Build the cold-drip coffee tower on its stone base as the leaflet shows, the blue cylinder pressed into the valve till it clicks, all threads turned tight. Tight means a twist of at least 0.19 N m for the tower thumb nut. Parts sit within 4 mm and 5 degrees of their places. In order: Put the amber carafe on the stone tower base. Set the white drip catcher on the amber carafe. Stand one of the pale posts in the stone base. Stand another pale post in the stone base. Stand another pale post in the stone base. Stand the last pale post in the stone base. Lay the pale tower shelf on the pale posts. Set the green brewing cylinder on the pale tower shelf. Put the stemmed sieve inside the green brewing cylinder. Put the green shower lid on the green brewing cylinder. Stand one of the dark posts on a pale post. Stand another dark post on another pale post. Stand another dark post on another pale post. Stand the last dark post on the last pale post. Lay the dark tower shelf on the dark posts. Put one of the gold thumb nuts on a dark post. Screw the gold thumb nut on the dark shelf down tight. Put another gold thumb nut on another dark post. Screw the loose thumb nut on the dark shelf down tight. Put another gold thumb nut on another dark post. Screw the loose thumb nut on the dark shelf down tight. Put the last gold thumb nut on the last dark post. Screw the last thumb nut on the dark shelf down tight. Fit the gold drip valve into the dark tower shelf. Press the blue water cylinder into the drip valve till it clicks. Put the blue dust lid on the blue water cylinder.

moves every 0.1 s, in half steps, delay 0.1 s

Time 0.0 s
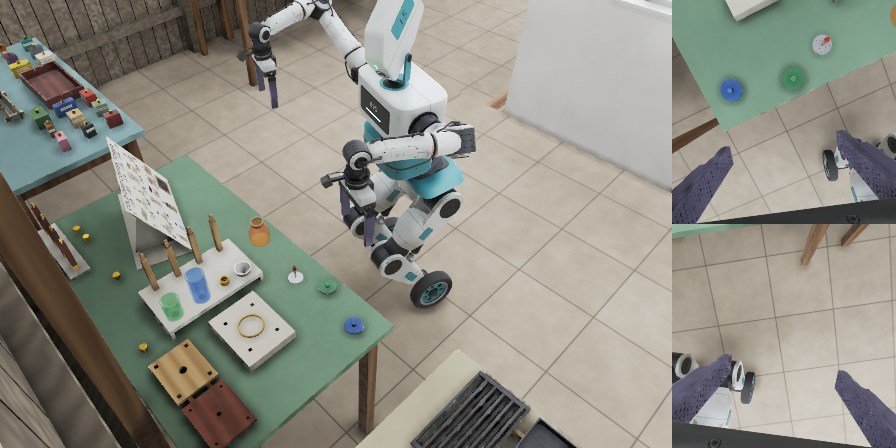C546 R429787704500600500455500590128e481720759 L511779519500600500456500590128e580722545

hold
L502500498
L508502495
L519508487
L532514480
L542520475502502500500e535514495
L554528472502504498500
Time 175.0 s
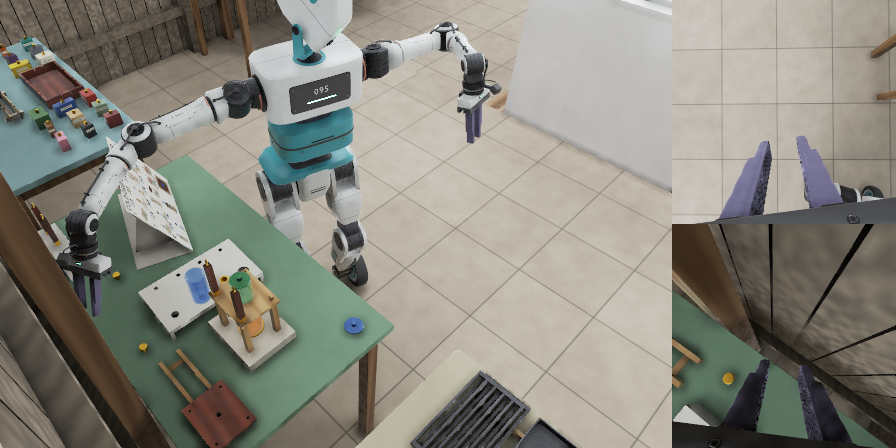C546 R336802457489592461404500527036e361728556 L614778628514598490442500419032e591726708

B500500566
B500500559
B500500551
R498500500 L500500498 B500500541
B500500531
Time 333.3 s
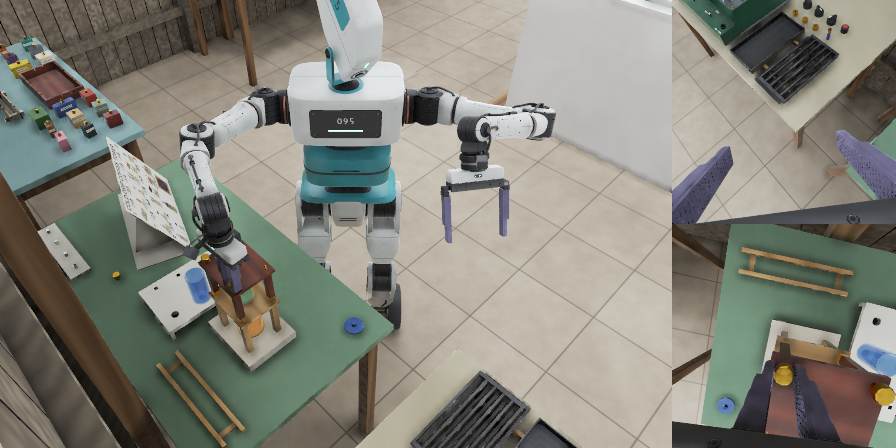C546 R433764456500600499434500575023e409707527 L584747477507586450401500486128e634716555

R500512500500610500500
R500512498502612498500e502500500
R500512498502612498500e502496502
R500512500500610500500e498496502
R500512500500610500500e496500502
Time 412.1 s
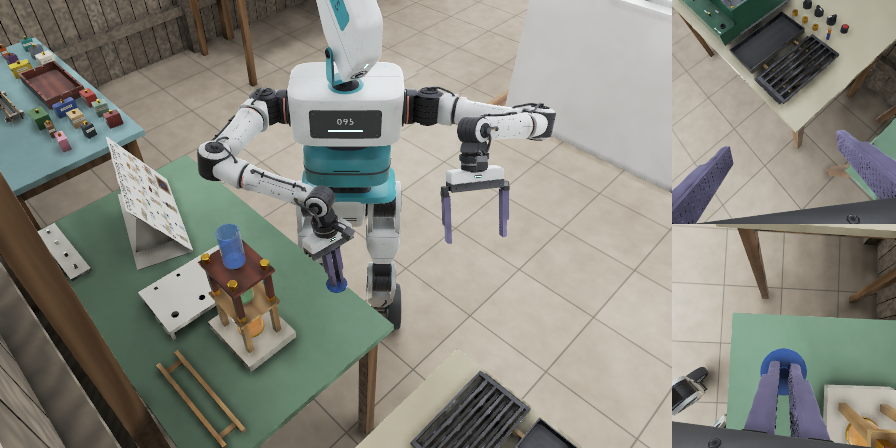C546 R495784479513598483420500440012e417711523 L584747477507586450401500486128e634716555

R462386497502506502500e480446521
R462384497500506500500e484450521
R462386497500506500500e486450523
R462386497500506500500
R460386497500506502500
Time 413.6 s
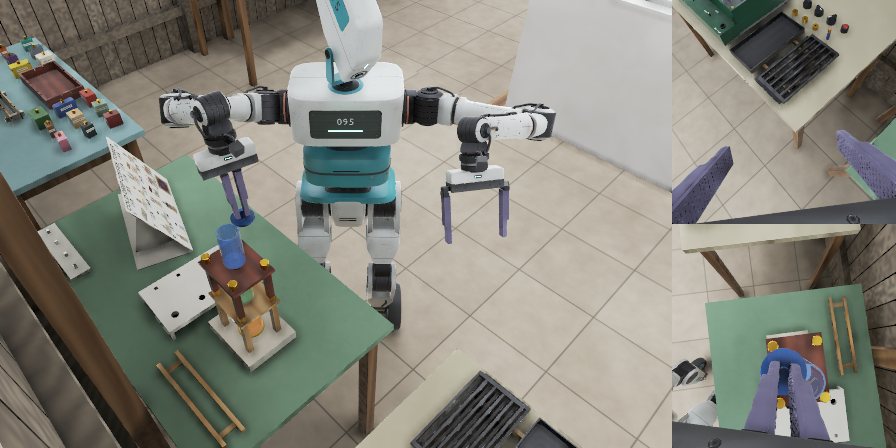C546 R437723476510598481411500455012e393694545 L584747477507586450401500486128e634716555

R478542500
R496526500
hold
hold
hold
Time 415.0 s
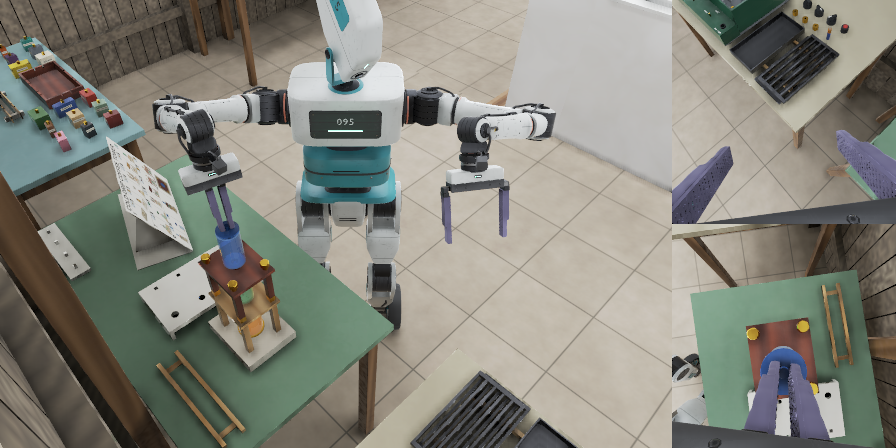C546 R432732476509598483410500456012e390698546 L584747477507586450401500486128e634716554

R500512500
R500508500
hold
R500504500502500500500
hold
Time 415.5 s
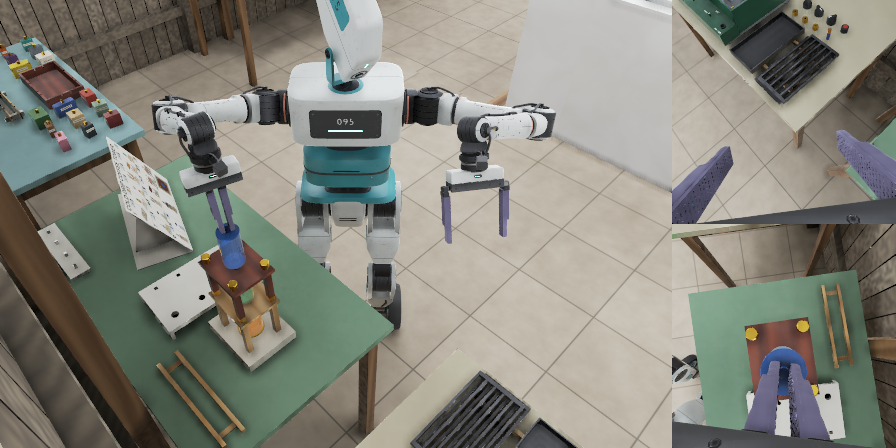C546 R431733476509598482410500456012e390698546 L584747477507586450401500486128e634716554

R500504500502500500516
hold
hold
hold
hold
hold
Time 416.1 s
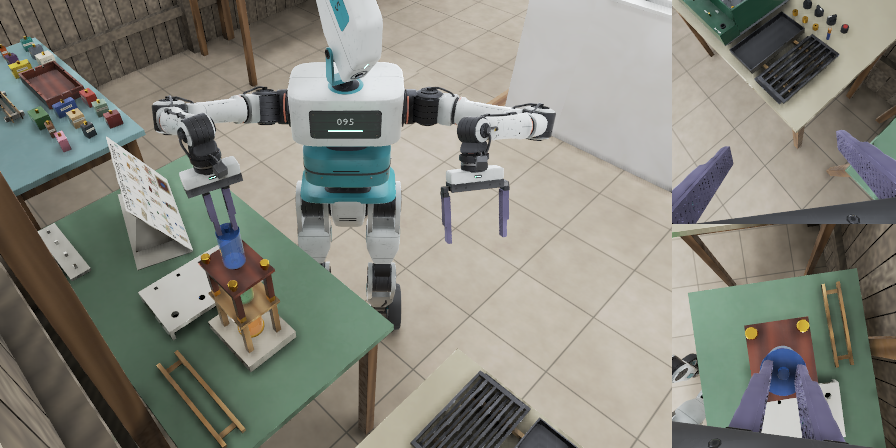C546 R431733476509598483410500456028e390698546 L584747477507586450401500486128e634716555

R500496502500500500504
R497476510
R490456525500500500523
R477460560
R463474593500500500525e449504566
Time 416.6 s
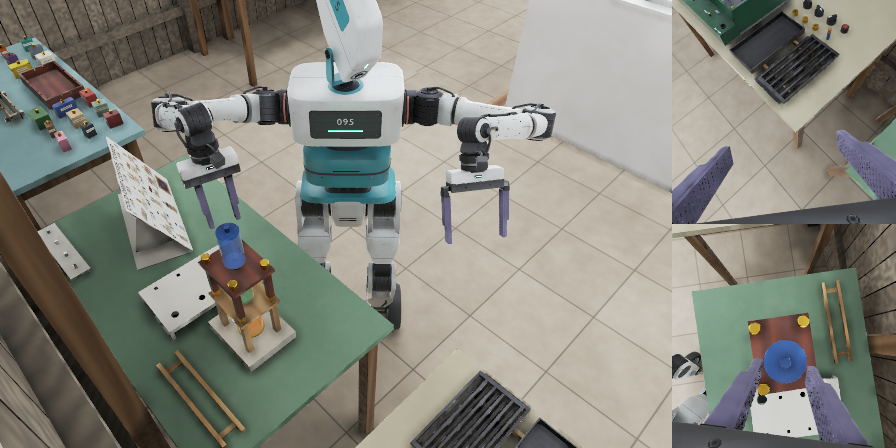C546 R430727480509598483410500456055e390697547 L584747477507586450401500486128e634716554

R455482611e442512580
R455486617502500500524e448522578
R457488615e454528577
R458488607502500500510e464518577
R467492584e474506570
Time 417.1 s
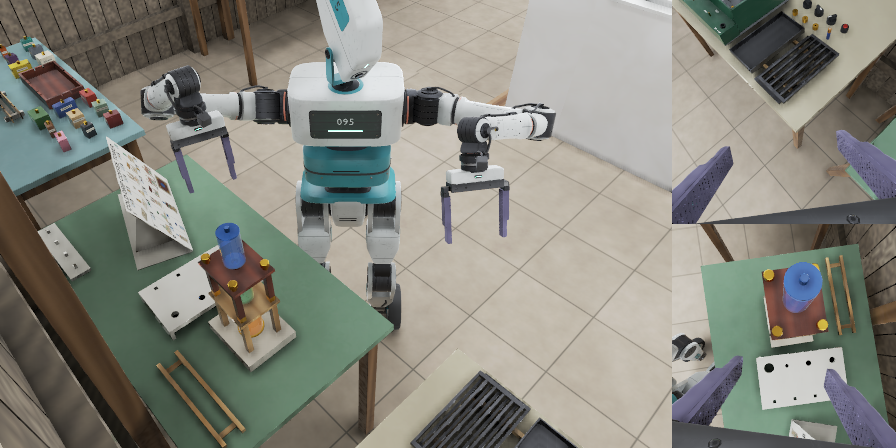C546 R418723510508598482410500456109e376701567 L584747477507587450401500486128e634716555

R478496556e486498553
R490498527e494498528
Re499498508
R500500500
hold
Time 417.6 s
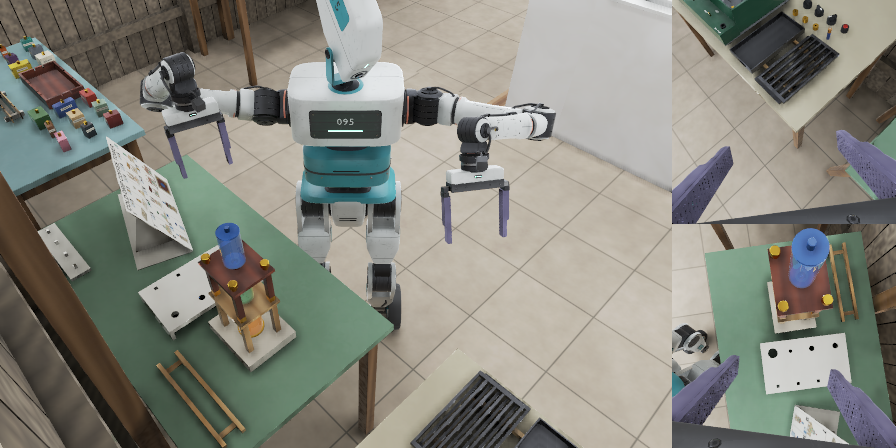C546 R414722520508598483410500456109e372702579 L584747477507587450401500486128e634716555

hold
hold
hold
hold
hold
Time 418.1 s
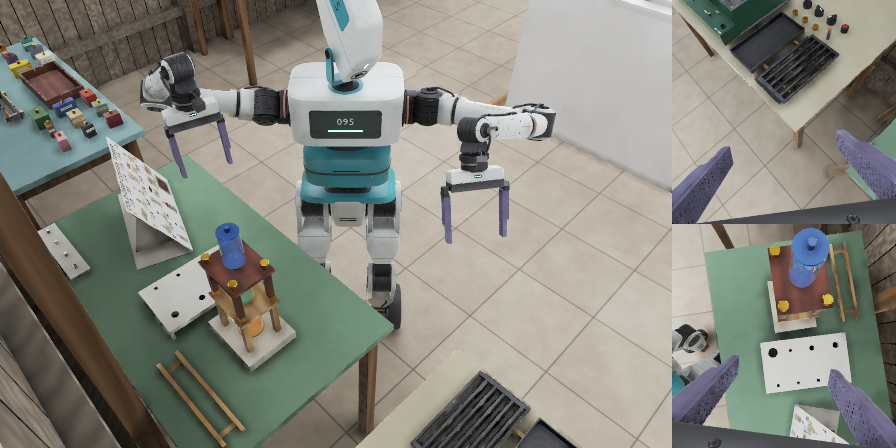C546 R414722520508598483410500456109e372702579 L584747477507586450401500486128e634716554

hold
hold
hold
hold
hold
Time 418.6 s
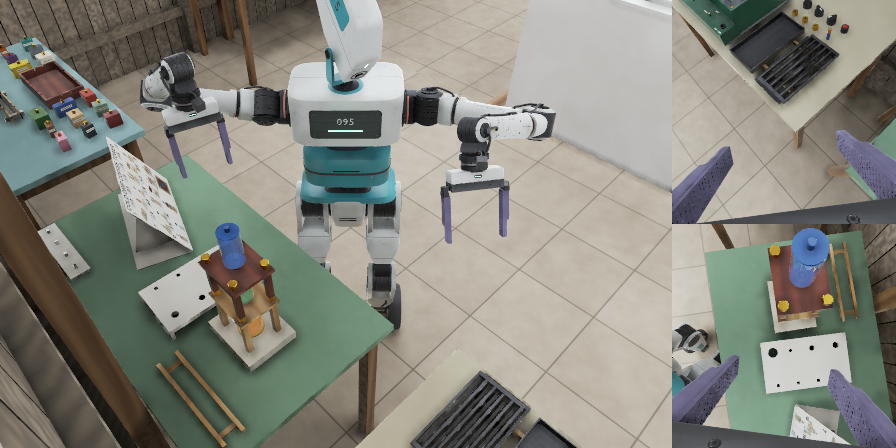C546 R414722520508598483410500456109e372702579 L584747477507586450401500486128e634716554

done
